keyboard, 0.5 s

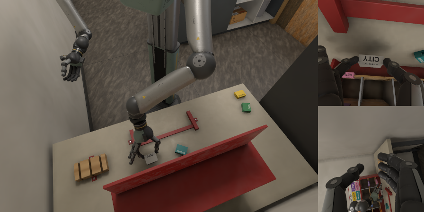R -524 683 631, -20 18 -96, 3 98 17, 30, tips 0 -24 144, 23 23 146, 0 23 147, -23 23 147. L -66 808 240, 21 80 -56, 94 0 35, 51, tips 0 35 145, 23 -94 137, 0 -33 146, -23 -93 137. Base. Camera 858, -2 85 53, 100 2 0

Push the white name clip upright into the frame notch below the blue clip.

R> d1 L> d111 r18 w14 x14 index 0 4 2 ring 0 9 5
